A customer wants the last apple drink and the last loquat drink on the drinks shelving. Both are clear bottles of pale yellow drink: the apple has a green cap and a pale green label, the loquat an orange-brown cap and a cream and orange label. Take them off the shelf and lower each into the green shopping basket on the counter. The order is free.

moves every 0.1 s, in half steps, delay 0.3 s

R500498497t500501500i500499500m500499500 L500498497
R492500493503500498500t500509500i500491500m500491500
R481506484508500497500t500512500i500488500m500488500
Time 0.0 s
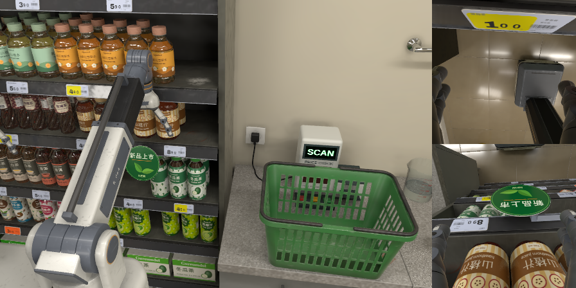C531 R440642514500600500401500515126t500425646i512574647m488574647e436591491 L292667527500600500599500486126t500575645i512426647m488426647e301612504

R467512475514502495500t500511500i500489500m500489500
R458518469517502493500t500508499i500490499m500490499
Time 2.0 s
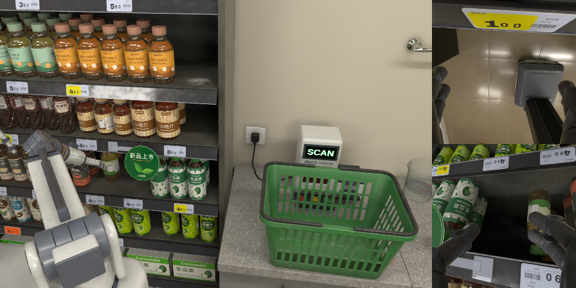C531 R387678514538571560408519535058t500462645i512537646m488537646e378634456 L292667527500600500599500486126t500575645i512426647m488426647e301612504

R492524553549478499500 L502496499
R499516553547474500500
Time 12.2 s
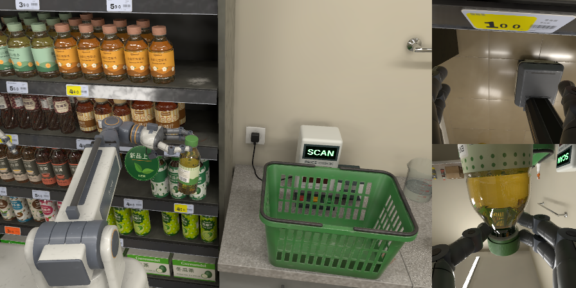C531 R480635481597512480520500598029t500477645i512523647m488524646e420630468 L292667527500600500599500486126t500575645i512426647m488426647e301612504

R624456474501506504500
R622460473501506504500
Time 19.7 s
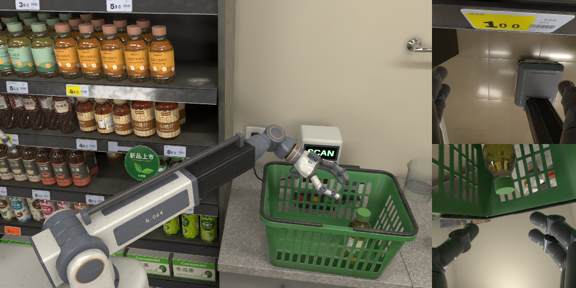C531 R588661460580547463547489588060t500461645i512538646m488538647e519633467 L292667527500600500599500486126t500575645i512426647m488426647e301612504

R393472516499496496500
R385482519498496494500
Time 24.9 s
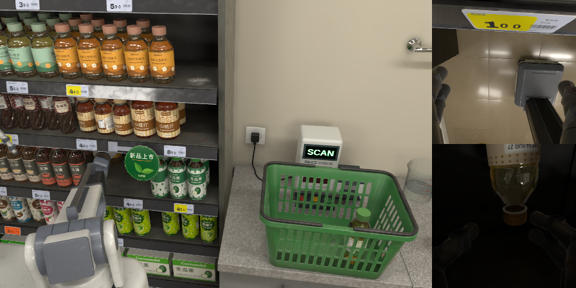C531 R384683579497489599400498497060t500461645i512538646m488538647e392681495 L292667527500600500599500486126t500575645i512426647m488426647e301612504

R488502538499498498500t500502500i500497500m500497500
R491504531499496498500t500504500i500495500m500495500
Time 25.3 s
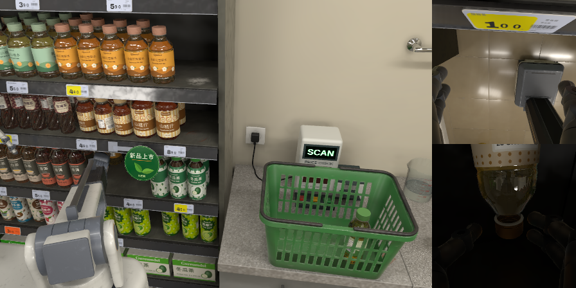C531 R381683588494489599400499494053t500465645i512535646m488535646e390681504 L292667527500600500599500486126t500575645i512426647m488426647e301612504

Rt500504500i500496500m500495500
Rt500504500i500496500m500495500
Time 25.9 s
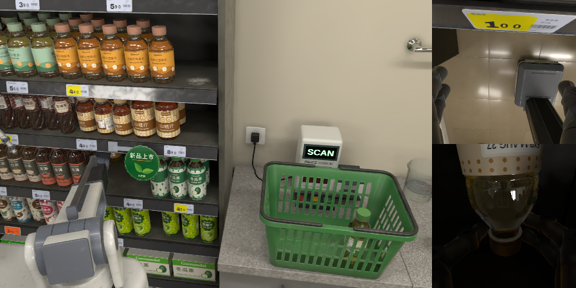C531 R380684593493490599400500493040t500472645i512529646m488528646e389682509 L292667527500600500599500486126t500575645i512426647m488426647e301612504

Rt500504499i500495499m500494499
R502492499503500500500t500510497i500490498m500490498
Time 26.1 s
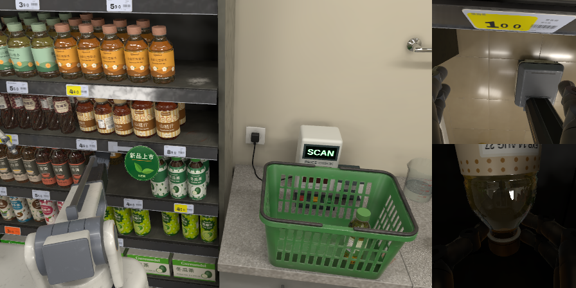C531 R380684593493490599400500493035t500474645i512527646m488526646e389682509 L292667527500600500599500486126t500575645i512426647m488426647e301612504

R502488499506500501500t500510497i500491498
R503482498506500501500t500510497
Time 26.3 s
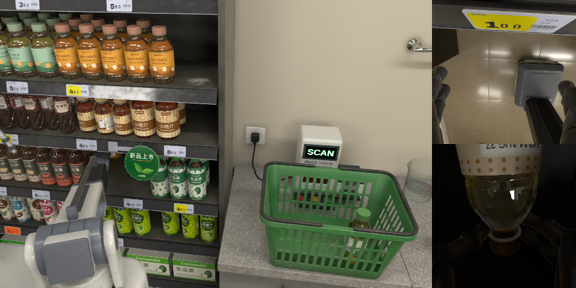C531 R380684593493489599400500493035t500476645i512527647m488528646e389682509 L292667527500600500599500486126t500575645i512426647m488426647e301612504

R502480496506500501500t500511497i500492498m500491498
R500480497506500501500t500512496i500491498m500490498
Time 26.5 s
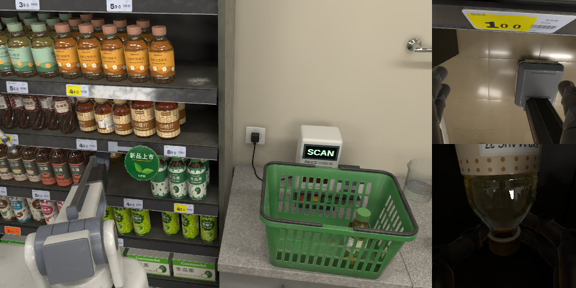C531 R379684593493489599400500493032t500476645i512525646m488525646e389682509 L292667527500600500599500486126t500575645i512426647m488426647e301612504

R500486497t500513495i500491497m500489497
Rt500514495i500489497m500487497
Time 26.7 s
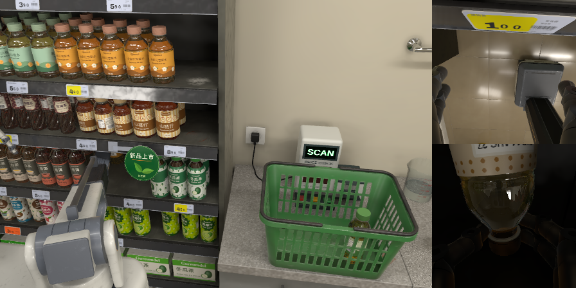C531 R380683593493487599400500493031t500477645i512524646m488525646e389682509 L292667528500600500599500486126t500575645i512426647m488426647e301612504

hold
R500494497
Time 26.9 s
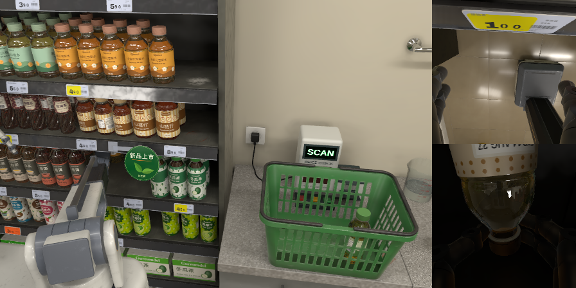C531 R380681593493485599400500493030t500477645i512524646m488525646e389682509 L292667527500600500599500486126t500575645i512426647m488426647e301612504

hold
hold
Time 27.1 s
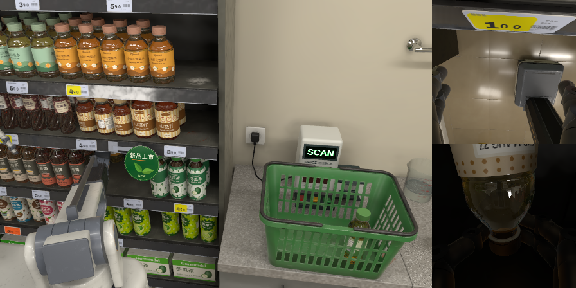C531 R380681593493485599400500492030t500477645i512524646m488525646e389682509 L292667527500600500599500486126t500575645i512426647m488426647e301612504

R500494497
hold
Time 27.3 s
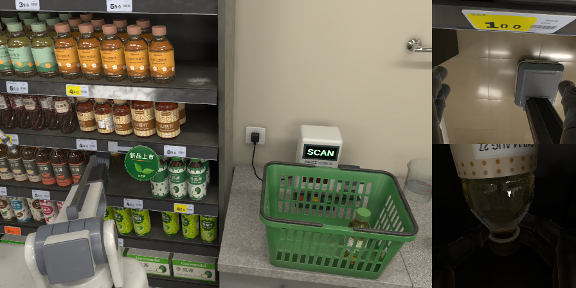C531 R380680593493485599400500493029t500477645i512523646m488525647e389681509 L292667527500600500599500486126t500575645i512426647m488426647e301612504

hold
R512488476504506499500
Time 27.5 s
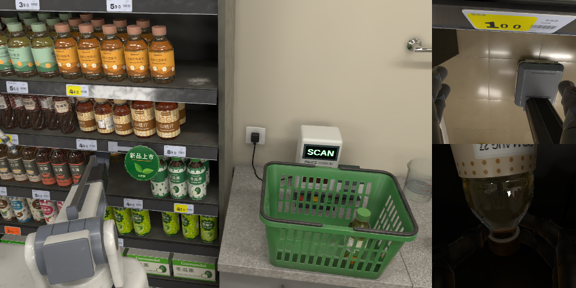C531 R380680593493485599400500493029t500477645i512523646m488524647e389681509 L292667527500600500599500486126t500575645i512426647m488426647e301612504

R524484455508514497500
R530486436508518497500
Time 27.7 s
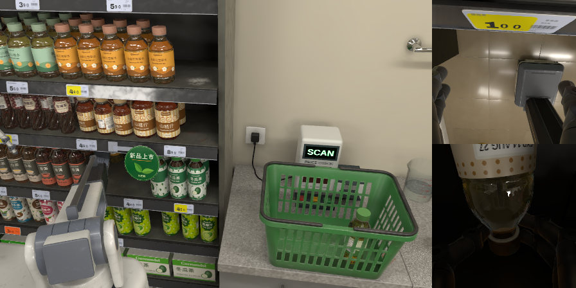C531 R380680593493485599400500493029t500477645i512523646m488524647e389681509 L292667527500600500599500486126t500575645i512426647m488426647e301612504

R529490427506520498500
R523492423503522498500
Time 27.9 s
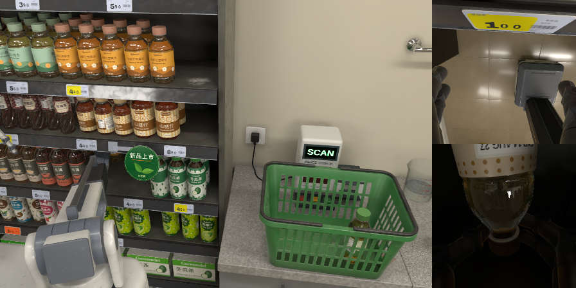C531 R380680591494484598400500494029t500477645i512523646m488524646e389681507 L292667527500600500599500486126t500575645i512426647m488426647e301612504

R517494421503524498500
R508498420503524498500
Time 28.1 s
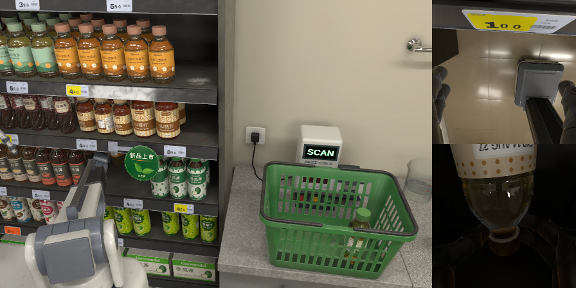C531 R384679585500481598400502501029t500477645i512523646m488524647e389682501 L292667527500600500599500486126t500575645i512426647m488426647e301612504

R503498419502524499500
R498498420502522499500
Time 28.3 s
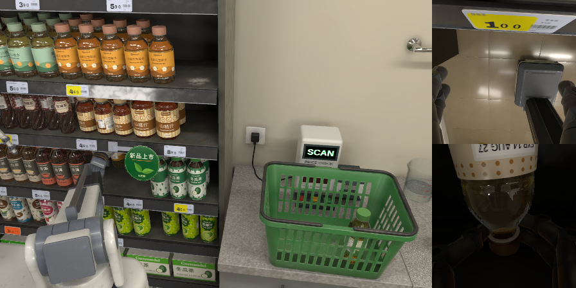C531 R387678577508480598400502509029t500477645i512523646m488524647e388681494 L292667527500600500599500486126t500575645i512426647m488426647e301612504

R495500422502522499500
R495500425500522500500
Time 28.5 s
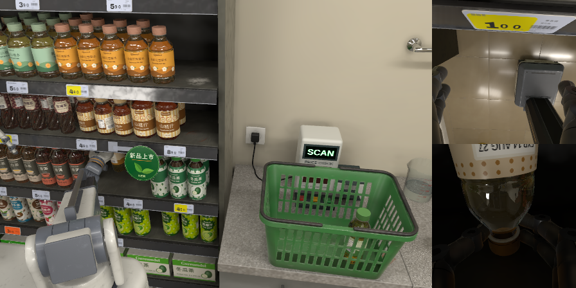C531 R388678568516479596402503517029t500477645i512523646m488524647e385682487 L292667527500600500599500486126t500575645i512426647m488426647e301612504

R494500428500520500500
R494500430498518501500
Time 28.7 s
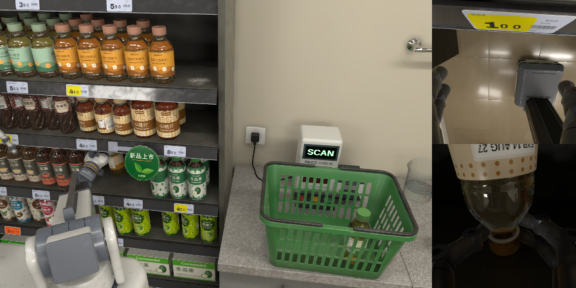C531 R388679560524479595403503525029t500477645i512523646m488524647e382682480 L292667527500600500599500486126t500575645i512426647m488426647e301612504

R493500433498518501500
R494500438498518501500
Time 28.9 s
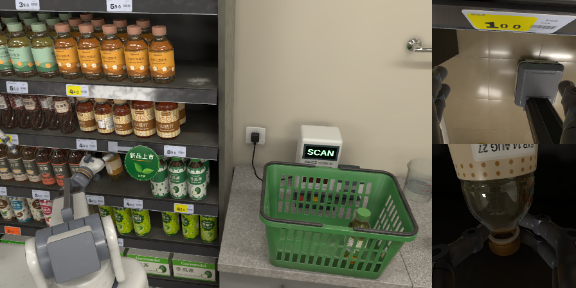C531 R387679552531479593406504533029t500477645i512523646m488524647e378682474 L292667527500600500599500486126t500575645i512426647m488426647e301612504

R496500441498516501500
R499498441500516503500
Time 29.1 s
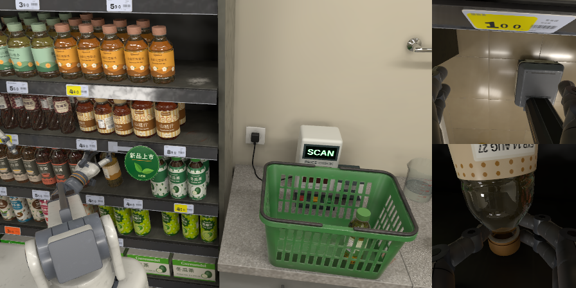C531 R387680544537480590408504539029t500477645i512523646m488524647e375682468 L292667527500600500599500486126t500575645i512426647m488426647e301612504

R501496440498516504500
R501494437496518505500
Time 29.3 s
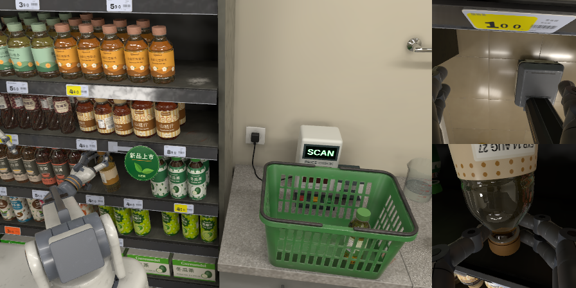C531 R386680539542480589410504543029t500477645i512523646m488524647e372681463 L292667527500600500599500486126t500575645i512426647m488426647e301612504

R504490435496520505500
R512484429496524505500i500491498m500487496
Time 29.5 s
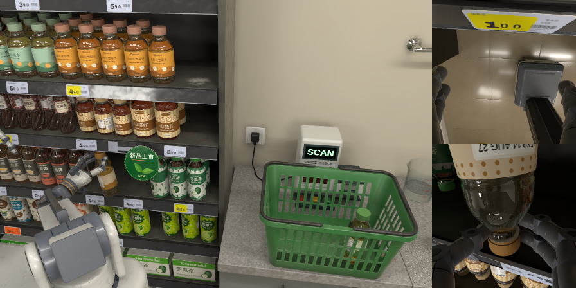C531 R386681533547481586413503548029t500477645i512523646m488524647e370681459 L292667527500600500599500486126t500575645i512426647m488426647e301612504

R522478425495530506500
R535468422494536509500
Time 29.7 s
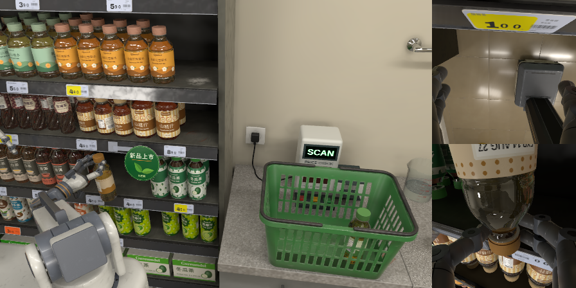C531 R386680524554484583417502555029t500477645i512523646m488524647e367680455 L292667527500600500599500486126t500575645i512426647m488426647e301612504

R548458423495540511500
R567448426494546512500
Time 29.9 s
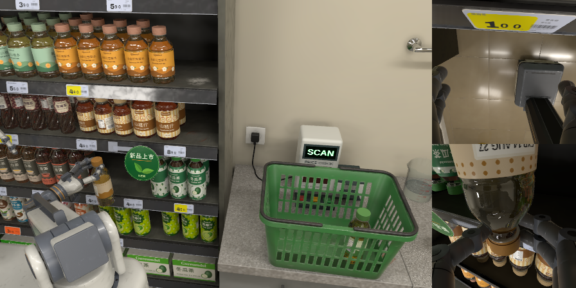C531 R388679517561486578421502562029t500477645i512523646m488524647e365677451 L292667527500600500599500486126t500575645i512426647m488426647e301612504

R582438433494550512500
R596432445493552510500
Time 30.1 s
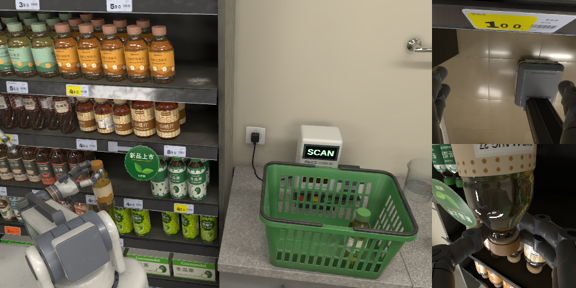C531 R391677508571490570430501571029t500477645i512523646m488524646e364673448 L292667527500600500599500486126t500575645i512426647m488426647e301612504

R605430458494552509500
R612430470495548511500
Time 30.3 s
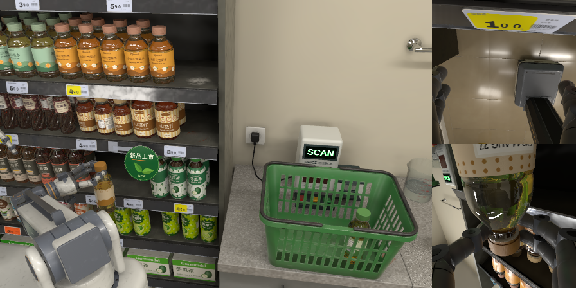C531 R398672500581495558442500581029t500477645i512523646m488524646e365667446 L292667527500600500599500486126t500575645i512426647m488426647e301612504

R615432481497544510500
R612436487499538508500
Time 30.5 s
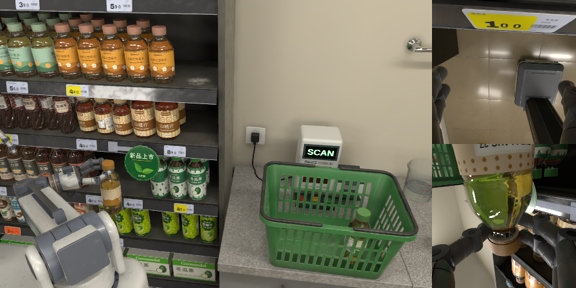C531 R408665494591500542458500591029t500477645i512522646m488524646e368659448 L292667527500600500599500486126t500575645i512426647m488426647e301612504

R611440493499532508500
R609444497499526508500
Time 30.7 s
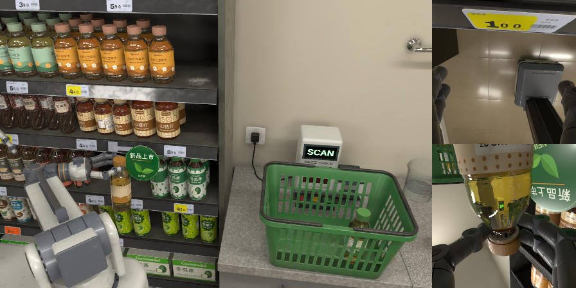C531 R420658490597505525475501597029t500477645i512522646m488524646e375652453 L292667527500600500599500486126t500575645i512426647m488426647e301612504

R610446501500518507500
R616448502502512506500
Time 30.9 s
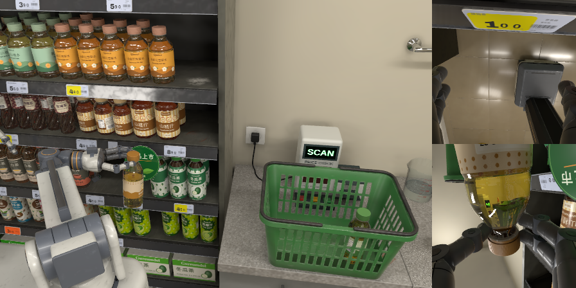C531 R432652488599509511489501599029t500477645i512522646m488524646e383645458 L292667527500600500599500486126t500575645i512426647m488426647e301612504

R623448502503510508500
R626448502501504509500
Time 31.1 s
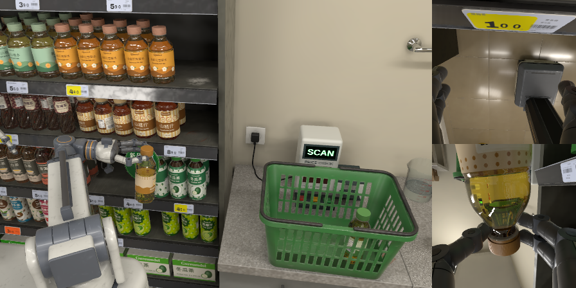C531 R440648487599512503497502600029t500477645i512522646m488524646e391639463 L292667527500600500599500486126t500575645i512426647m488426647e301612504

R628448503501500509500
R629448497502496506500
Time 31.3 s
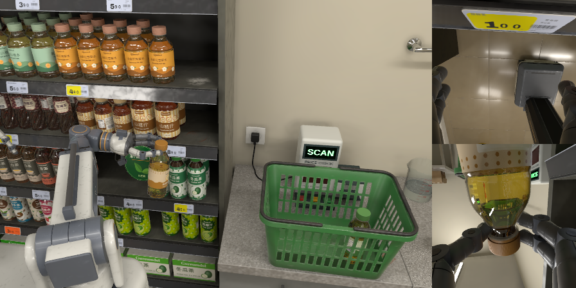C531 R455642488599515496504502600029t500477645i512522646m488524646e401634465 L292667527500600500599500486126t500575645i512426647m488426647e301612504

R630450494502492506500
R631452489502488506500
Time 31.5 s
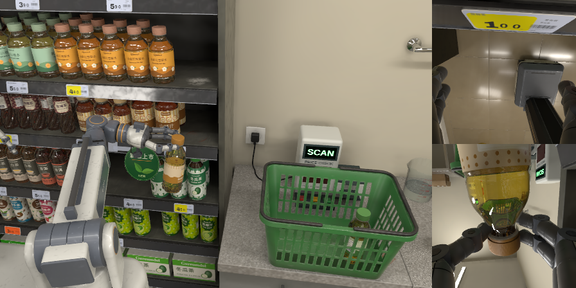C531 R469637488598519493506501600029t500477645i512522646m488524646e411629467 L292667527500600500599500486126t500575645i512426647m488426647e301612504

R631454486502486503500
R631456483502484503500
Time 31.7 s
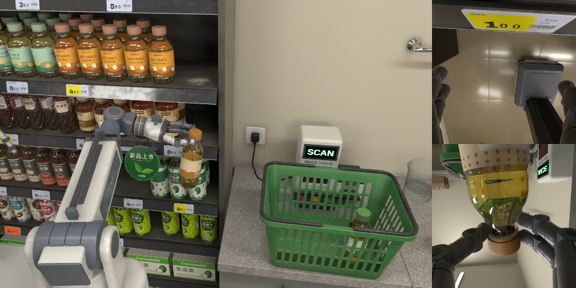C531 R482632488597522494506501600029t500477645i512522646m488524646e422624466 L292667527500600500599500486126t500575645i512426647m488426647e301612504

R630458482501482504500
R629462480501482504500
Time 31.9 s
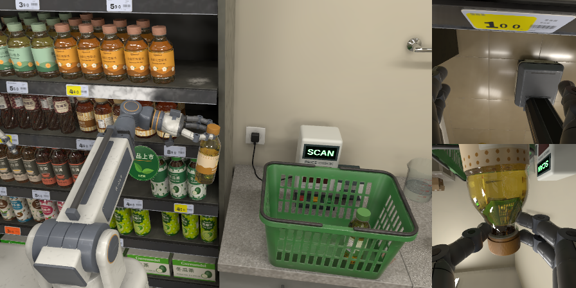C531 R496628487597525498502501600029t500477645i512522646m488524646e433619464 L292667527500600500599500486126t500575645i512426647m488426647e301612504

R622468480501484502500
R606476482501486502500
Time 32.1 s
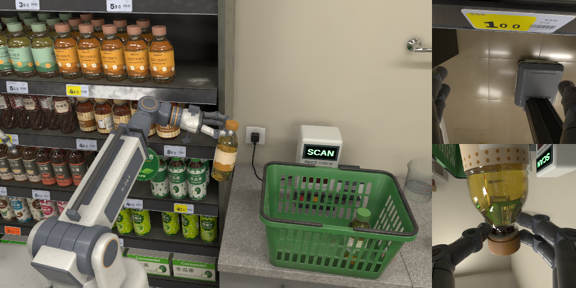C531 R510624485596527503497500600029t500477645i512522646m488524646e444615461 L292667527500600500599500486126t500575645i512426647m488426647e301612504

R584486486501488502500
R549490492500492500500
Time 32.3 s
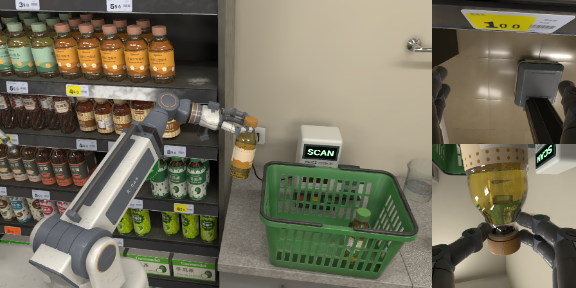C531 R524621484595529509491500600029t500477645i512522646m488524646e455611457 L292667527500600500599500486126t500575645i512426647m488426647e301612504

R516492495
hold
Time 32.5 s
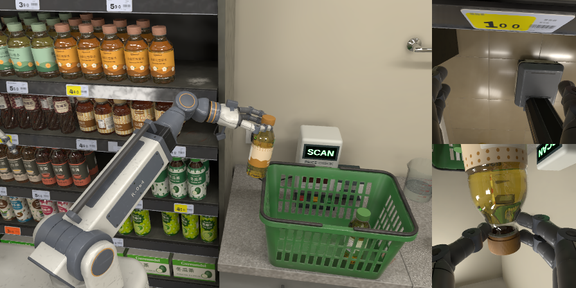C531 R536619482594530513486500599029t500477645i512522646m488524646e464609454 L292667527500600500599500486126t500575645i512426647m488426647e301612504

hold
hold
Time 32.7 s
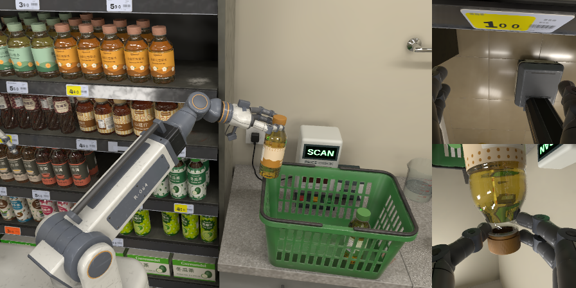C531 R541618481594531516484499599029t500477645i512522646m488524646e470608452 L292667527500600500599500486126t500575645i512426647m488426647e301612504

hold
R499498498
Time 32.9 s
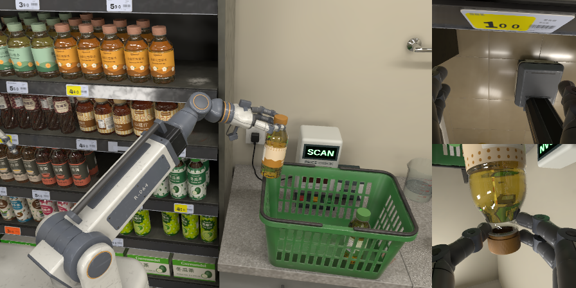C531 R542618481594531517483500598029t500477645i512522646m488524646e470608452 L292667527500600500599500486126t500575645i512426647m488426647e301612504

R497498500
hold
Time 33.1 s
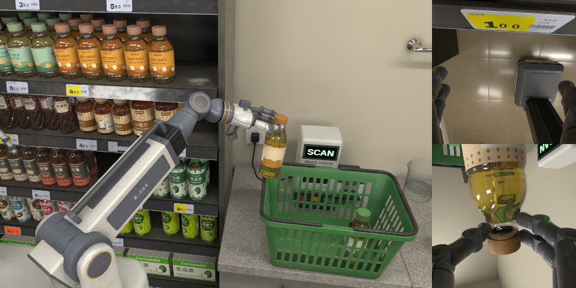C531 R542618481594530517483500598029t500477645i512522646m488524646e470608452 L292667527500600500599500486126t500575645i512426647m488426647e301612504

hold
hold
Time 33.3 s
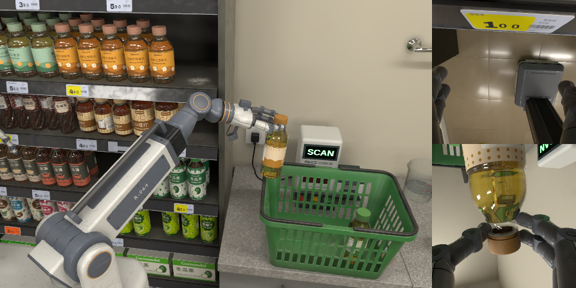C531 R542618481594530517483500598029t500477645i512522646m488524646e470609452 L292667527500600500599500486126t500575645i512426647m488426647e301612504

hold
hold
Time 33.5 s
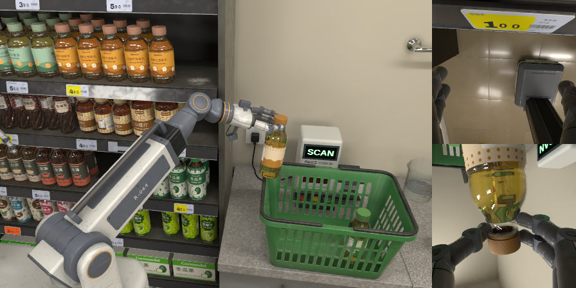C531 R542618481594530517483500598029t500477645i512522646m488524646e470609452 L292667527500600500599500486126t500575645i512426647m488426647e301612504

hold
hold
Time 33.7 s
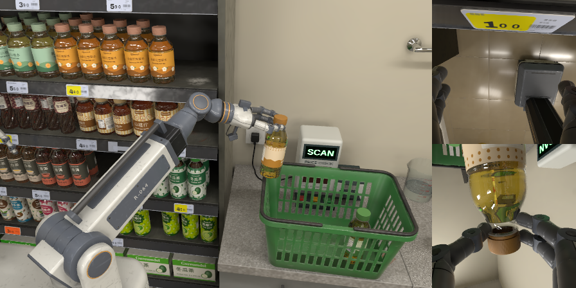C531 R542618481594530517483500598029t500477645i512522646m488524646e470609452 L292667527500600500599500486126t500575645i512426647m488426647e301612504

hold
hold
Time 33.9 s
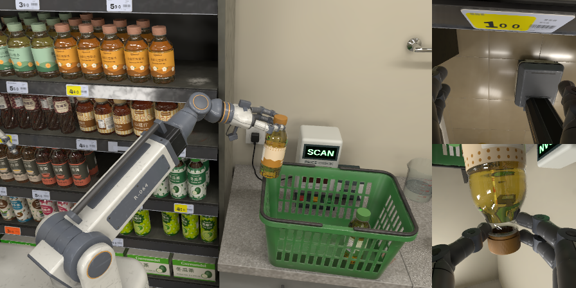C531 R542618481594530517483500598029t500477645i512522646m488524646e470609452 L292667527500600500599500486126t500575645i512426647m488426647e301612504

R528496497498496501500
R558498495498492504500
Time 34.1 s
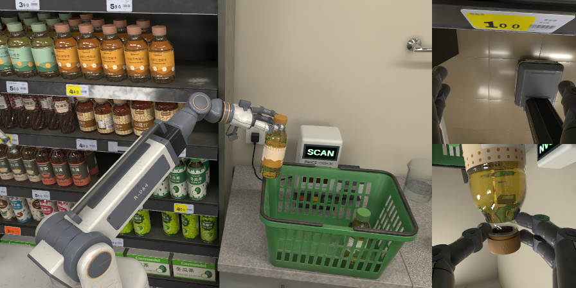C531 R542618481594530517483500598029t500477645i512522646m488524646e470609452 L292667527500600500599500486126t500575645i512426647m488426647e301612504

R583506489499488506500
R593518484499486506500
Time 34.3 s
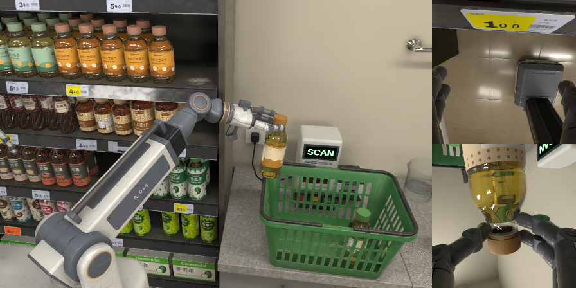C531 R542618481594530517483500598029t500477645i512522646m488524646e470609452 L292667527500600500599500486126t500575645i512426647m488426647e301612504

R597536481498486507500
R594552483497486510500
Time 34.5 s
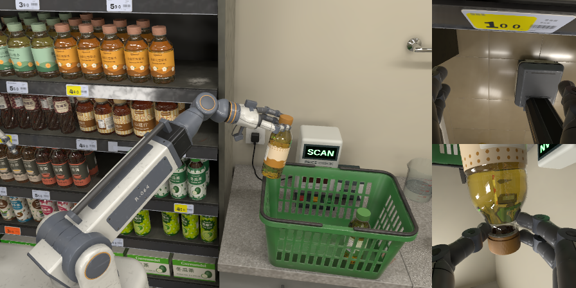C531 R548619481593532519480500598029t500477645i512522646m488524646e475608452 L292667527500600500599500486126t500575645i512426647m488426647e301612504

R583570484497484510500
R569586486498484511500
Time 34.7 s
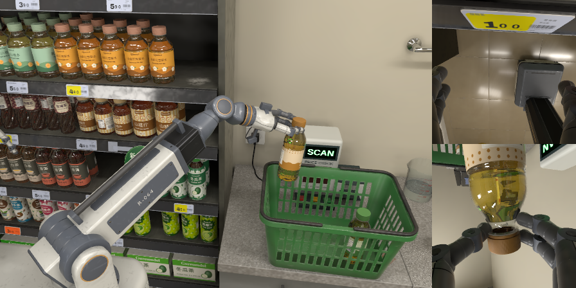C531 R558621480591534523475500597029t500477645i512522647m488524646e485609449 L292667527500600500599500486126t500575645i512426647m488426647e301612504

R555598487498486511500
R543602491499486513500
